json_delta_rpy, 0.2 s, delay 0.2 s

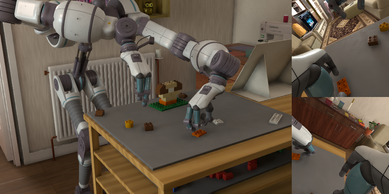R 832 -217 148, 0 0 -100, 94 -34 0, 23, tips 21 28 153, 22 88 155, 9 54 93. L 961 -57 32, 0 0 -100, -17 99 0, 31, tips 24 -23 135, 24 -93 137, 9 -55 93. Base. Camera 1788 -887 546, -77 55 -32, 59 81 -2

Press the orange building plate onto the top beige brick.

{"left": {"position": {"x": -0.3, "y": -0.1, "z": -6.3}}}
